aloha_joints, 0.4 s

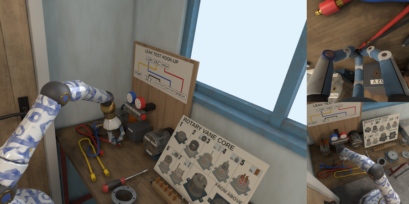R joints -14 40 3 79 -16 57 -3, 623 105 844, 15 -16 -98, 89 46 6, 11, tips 0 -16 147, 10 8 145, -8 8 144. Torso joints 417. Base. Camera -35 -638 1536, 72 56 -41, 65 -75 10
[-0.236, 0.698, 0.050, 1.371, -0.271, 0.987, -0.055, 0.08, 0.000, -0.016, 0.147, 0.010, 0.008, 0.145, -0.008, 0.008, 0.144, 0.417, 0.000, 0.000, 0.000]

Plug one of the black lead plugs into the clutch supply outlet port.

[-0.173, 0.674, 0.131, 1.423, -0.348, 0.870, -0.384, 0.00, 0.000, -0.001, 0.140, -0.004, -0.002, 0.136, 0.004, -0.003, 0.137, 0.417, 0.000, 0.000, 0.000]
